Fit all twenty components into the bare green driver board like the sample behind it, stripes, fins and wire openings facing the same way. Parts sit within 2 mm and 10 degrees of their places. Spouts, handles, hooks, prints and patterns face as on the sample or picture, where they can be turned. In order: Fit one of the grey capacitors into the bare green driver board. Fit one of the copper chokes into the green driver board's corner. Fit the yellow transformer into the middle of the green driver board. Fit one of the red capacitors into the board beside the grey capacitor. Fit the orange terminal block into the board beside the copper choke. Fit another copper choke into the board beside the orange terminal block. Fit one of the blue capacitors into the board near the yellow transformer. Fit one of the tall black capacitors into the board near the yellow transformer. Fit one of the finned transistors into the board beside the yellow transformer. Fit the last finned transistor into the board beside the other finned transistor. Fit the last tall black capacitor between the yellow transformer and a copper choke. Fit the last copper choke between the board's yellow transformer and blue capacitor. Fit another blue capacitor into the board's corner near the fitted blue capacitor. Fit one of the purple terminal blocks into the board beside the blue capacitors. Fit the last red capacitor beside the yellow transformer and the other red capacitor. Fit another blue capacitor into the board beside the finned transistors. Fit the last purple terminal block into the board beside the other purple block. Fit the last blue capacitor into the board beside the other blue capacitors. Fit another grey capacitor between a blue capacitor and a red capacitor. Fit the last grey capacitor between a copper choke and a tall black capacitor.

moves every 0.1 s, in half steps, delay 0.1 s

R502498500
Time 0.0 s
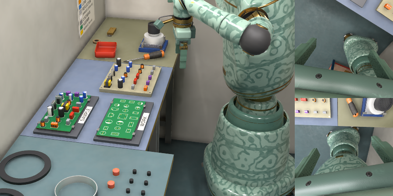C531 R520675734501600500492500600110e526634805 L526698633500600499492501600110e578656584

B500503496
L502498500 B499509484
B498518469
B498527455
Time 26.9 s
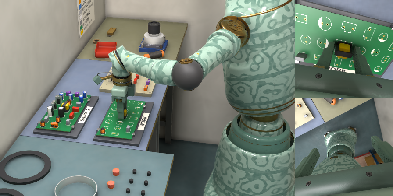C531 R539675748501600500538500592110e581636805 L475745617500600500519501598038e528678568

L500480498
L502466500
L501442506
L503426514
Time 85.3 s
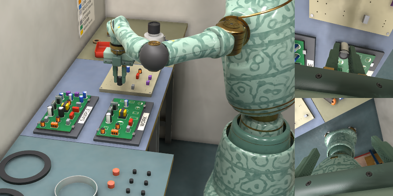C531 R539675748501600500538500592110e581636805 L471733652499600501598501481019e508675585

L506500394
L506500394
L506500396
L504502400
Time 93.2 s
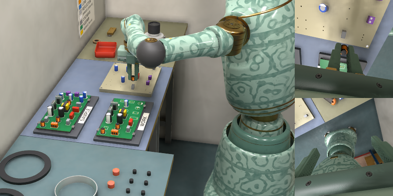C531 R539675748501600500538500592110e581636805 L483735661499600501598501481014e505674588

L484500396
L486502400
L487504408
L487510424
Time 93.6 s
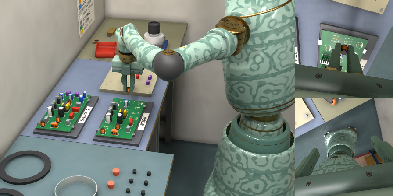C531 R539675748501600500538500592110e581636805 L479735639499600501598501481014e518676574

L491520443
L496524463
L498522482
L499514494
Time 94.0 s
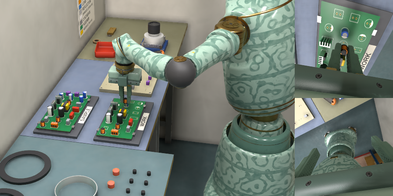C531 R539675748501600500538500592110e581636805 L478739628500600500598500481014e523678571

L500506498
hold
hold
L500508500
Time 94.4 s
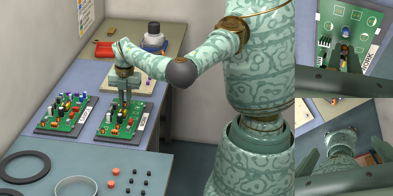C531 R539675748501600500538500592110e581636805 L477741627500600500598500481014e523678571

L500516500
L502516500
L502514500
L502512500
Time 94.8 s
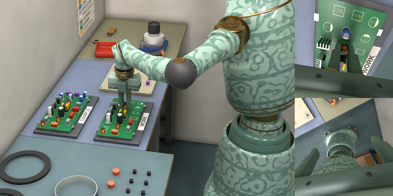C531 R539675748501600500538500592110e581636805 L477744627500600500598500481014e523679571

L500510500
hold
hold
hold
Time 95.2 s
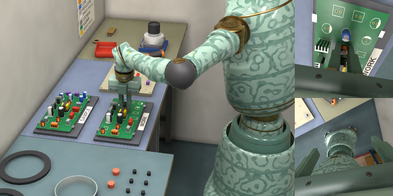C531 R539675748501600500538500592110e581636805 L477745627499600500598500481014e523679571

L502500500500500500513
hold
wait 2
L500498498
L500496498
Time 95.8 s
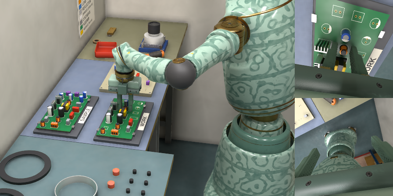C531 R539675748501600500538500592110e581636805 L477746627500600500598500481027e523679571

L500488502
L502474504
L502462520
L500452544
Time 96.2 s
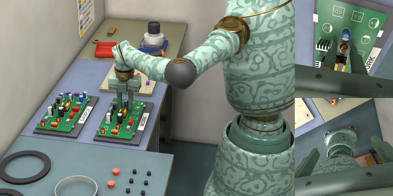C531 R539675748501600500538500592110e581636805 L477742628499600500598501482027e522678572

L499458570e452482538
L501474591e441480551
L500488600e433484566
L502496605e435488572
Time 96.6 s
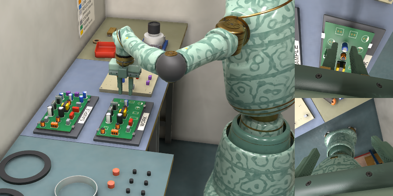C531 R539675748501600500538500592110e581636805 L477735644499600500598501481027e510674582

L502498605e438490580
L500500604e444490583
L500500604
L500498602
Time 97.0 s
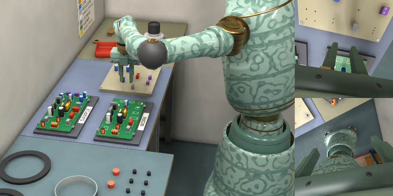C531 R539675748501600500538500592110e581636805 L477735667500600500598500482027e497672600

L502498603
L502500605
L500504600
L501508591
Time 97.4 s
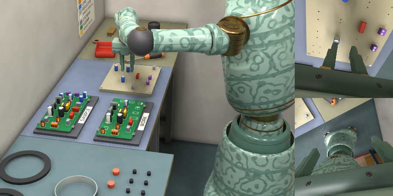C531 R539675748501600500538500592110e581636805 L477735690500600500598500482027e490671621

L501512574
L500516560
L500520540
L500520522
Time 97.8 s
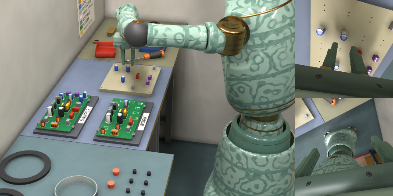C531 R539675748501600500538500592110e581636805 L478738705500600500598500481027e489674634

L499514508
hold
hold
hold
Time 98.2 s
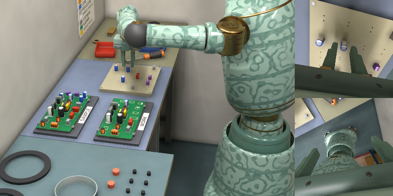C531 R539675748501600500538500592110e581636805 L477741707500600500598500481027e489675635

L500510500
L500522500
L500524500
L502518498
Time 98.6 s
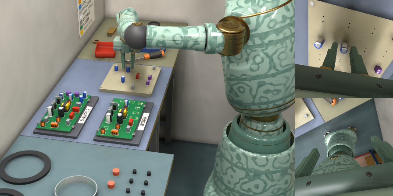C531 R539675748501600500538500592110e581636805 L477744707500600500598500482027e489677636

L502510498
hold
hold
L500498500
L500498500500502500474
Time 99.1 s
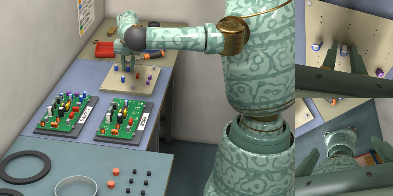C531 R539675748501600500538500592110e581636805 L477746707500600500598501481027e489678635

hold
hold
hold
L502496500
L502484498
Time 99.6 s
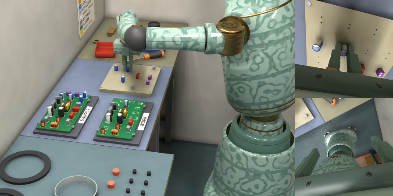C531 R539675748501600500538500592110e581636805 L477746707500600500598500481014e489678636

L503468494500502500500
L505456472500514500500
L511452447500530500500
L518462419500544500500
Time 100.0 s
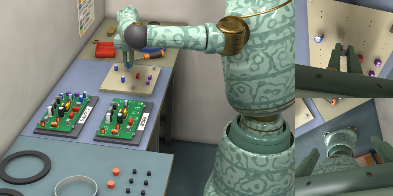C531 R539675748501600500538500592110e581636805 L478737701499600501595501470014e489674629

L521478404498554500500
L522490396498560500500
L522496394498560500500
L522498394498558500500
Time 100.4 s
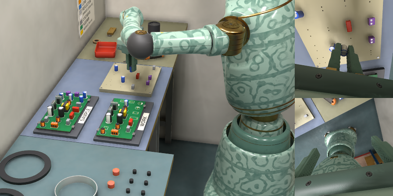C531 R539675748501600500538500592110e581636805 L483734680499600501575502434014e494675607

L524500394498560498500
L524502394498560498500
L522504396498560500500
L519508403498560500500
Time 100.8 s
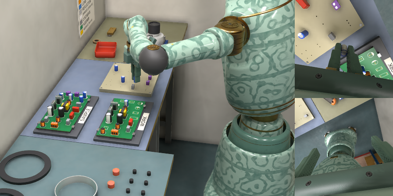C531 R539675748501600500538500592110e581636805 L487734658499600501540501408014e506678587

L518512413500560500500
L515516431500558500500
L511518449498556500500
L507520469498546500500
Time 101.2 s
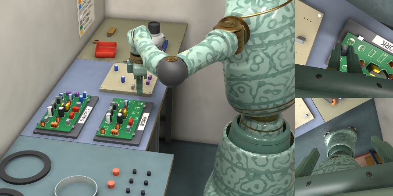C531 R539675748501600500538500592110e581636805 L491738642499600500497500400014e518680575

L504518484500534500500
L503510494500518500500
L502502498500506500500
hold
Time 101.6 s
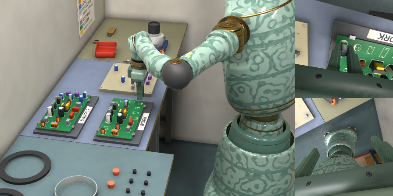C531 R539675748501600500538500592110e581636805 L491740640500600500481500402014e520680573

hold
L500508500
L500516500
L502518500
L502514500
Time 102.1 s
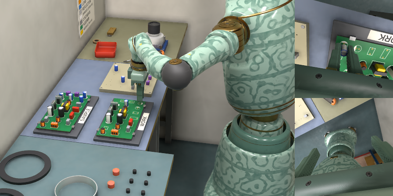C531 R539675748501600500538500592110e581636805 L491743640500600500481500402014e520681573

L502512500
L500510500
hold
hold
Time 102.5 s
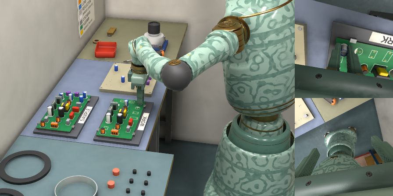C531 R539675748501600500538500592110e581636805 L491745640500600500481500402014e520681573

hold
L500502500500500500513
L500500500
L500496500
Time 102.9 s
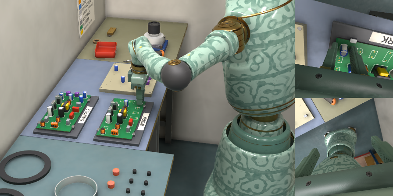C531 R539675748501600500538500592110e581636805 L491745640500600500481500402027e519681574

L502492500
L502480500
L502466502
L504448517
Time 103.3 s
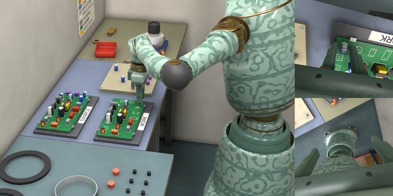C531 R539675748501600500538500592110e581636805 L491741641500600500481500402027e520680573

L508440537e472482523
L514458568e447484547
L517482590
L518500600500498500500
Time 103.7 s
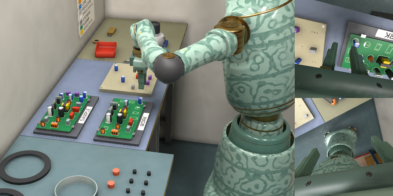C531 R539675748501600500539500592110e581636805 L494732654499600500481500402027e509678583

L518506600
L519514592
L516524580
L512532559
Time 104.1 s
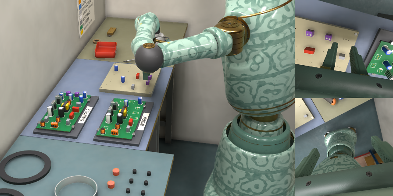C531 R539675748501600500538500592110e581636805 L497735674499600500482500402027e497679601

L508536539502498500500
L504532520
L501524506
hold
